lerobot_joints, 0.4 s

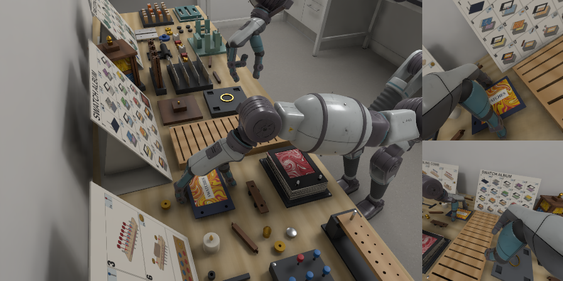R joints 103 51 -73 114 52 -66 84, 776 -104 173, 8 42 -91, 98 -18 0, 27, tips 21 25 153, 22 91 155, 9 54 93. L joints 90 14 -39 53 33 -64 12, 1032 135 21, 1 1 -100, -99 17 -1, 119, tips 21 13 152, 30 -128 154, 6 -129 154. Torso joints 410. Base. Camera 1245 590 650, -33 -66 -67, -89 45 -1
{"right_j1.pos": 103.0, "right_j2.pos": 50.6, "right_j3.pos": -72.9, "right_j4.pos": 113.6, "right_j5.pos": 51.9, "right_j6.pos": -65.9, "right_j7.pos": 84.2, "right_grip.pos": 23, "right_thumb_x.pos": 21.2, "right_thumb_y.pos": 25.1, "right_thumb_z.pos": 153.1, "right_index_x.pos": 22.0, "right_index_y.pos": 90.9, "right_index_z.pos": 154.8, "right_middle_x.pos": 9.0, "right_middle_y.pos": 53.9, "right_middle_z.pos": 92.5, "left_j1.pos": 89.6, "left_j2.pos": 13.9, "left_j3.pos": -38.6, "left_j4.pos": 53.3, "left_j5.pos": 32.7, "left_j6.pos": -64.5, "left_j7.pos": 11.6, "left_grip.pos": 100, "left_thumb_x.pos": 20.9, "left_thumb_y.pos": 12.8, "left_thumb_z.pos": 151.9, "left_index_x.pos": 30.1, "left_index_y.pos": -128.1, "left_index_z.pos": 154.1, "left_middle_x.pos": 5.9, "left_middle_y.pos": -128.8, "left_middle_z.pos": 154.3, "t1.pos": 410.4, "forward.pos": 0.0, "left.pos": 0.0, "turn_left.pos": 0.0}

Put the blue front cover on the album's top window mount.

{"right_j1.pos": 103.0, "right_j2.pos": 50.6, "right_j3.pos": -72.9, "right_j4.pos": 113.6, "right_j5.pos": 51.9, "right_j6.pos": -65.9, "right_j7.pos": 84.2, "right_grip.pos": 23, "right_thumb_x.pos": 21.4, "right_thumb_y.pos": 25.5, "right_thumb_z.pos": 153.1, "right_index_x.pos": 22.0, "right_index_y.pos": 90.3, "right_index_z.pos": 154.8, "right_middle_x.pos": 9.0, "right_middle_y.pos": 53.8, "right_middle_z.pos": 92.4, "left_j1.pos": 89.6, "left_j2.pos": 13.9, "left_j3.pos": -38.6, "left_j4.pos": 53.2, "left_j5.pos": 32.7, "left_j6.pos": -64.5, "left_j7.pos": 11.6, "left_grip.pos": 93, "left_thumb_x.pos": 20.9, "left_thumb_y.pos": 5.3, "left_thumb_z.pos": 152.9, "left_index_x.pos": 30.1, "left_index_y.pos": -123.1, "left_index_z.pos": 154.1, "left_middle_x.pos": 5.9, "left_middle_y.pos": -123.3, "left_middle_z.pos": 154.3, "t1.pos": 410.4, "forward.pos": 0.0, "left.pos": -0.2, "turn_left.pos": 0.0}
